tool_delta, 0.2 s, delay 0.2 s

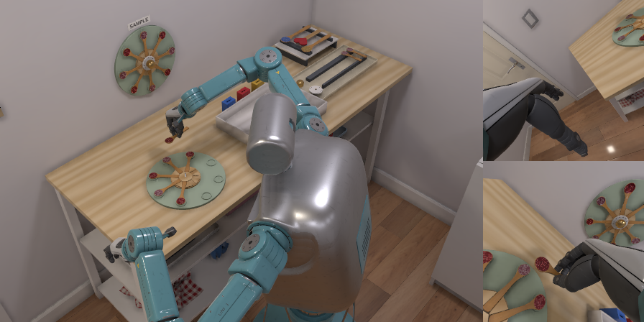R -256 1203 1432, 0 100 0, -67 0 74, 6, tips 16 36 124, 24 55 126, 6 58 125. L -320 1148 815, 0 100 0, 83 0 -56, 96, tips 15 12 123, 21 -106 124, 4 -106 125. Base. Camera 2120, -1 68 73, 100 2 0

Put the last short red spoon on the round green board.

R502448507501503439494t502514496i498492497m500494497 L500500500 B500500500
